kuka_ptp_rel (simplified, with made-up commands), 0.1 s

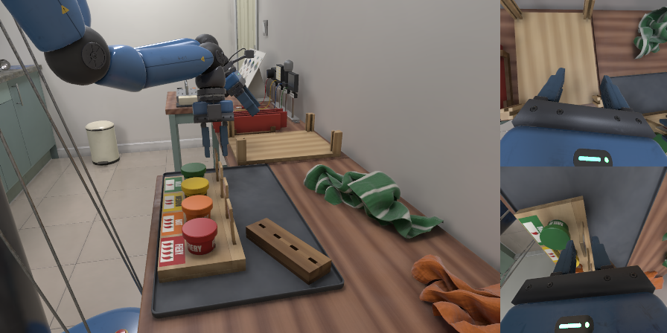R joints -42 18 73 -11 -101 132, 423 40 107, -1 -26 -96, 100 -1 0, 32. L joints 12 1 97 18 -65 150, 568 254 160, 60 -16 -79, -26 -97 0, 67. Torso joints 845. Base. Camera 345 -754 400, 19 90 -39, 98 -21 -1

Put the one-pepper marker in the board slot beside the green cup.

R: PTP_REL {A1 0.39, A2 -0.49, A3 2.60, A4 0.50, A5 -1.51, A6 -0.42}
